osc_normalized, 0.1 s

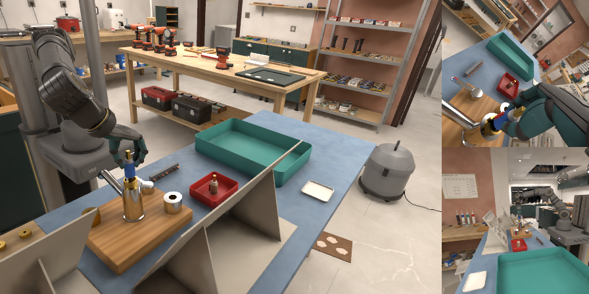R 494 -105 204, 0 -1 -100, 26 97 -1, 17, tips 13 24 104, 20 54 106, 5 53 105. Base. Camera 991 -430 560, -52 72 -47, 79 61 6

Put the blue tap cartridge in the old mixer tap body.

[-0.001, 0.000, -0.004, -0.004, -0.008, 0.050, 0.93, 0.000, 0.000, 0.000, 0.000, 0.000, 0.000, 0.000, 0.000, 0.000, 0.000, 0.000, 0.000]
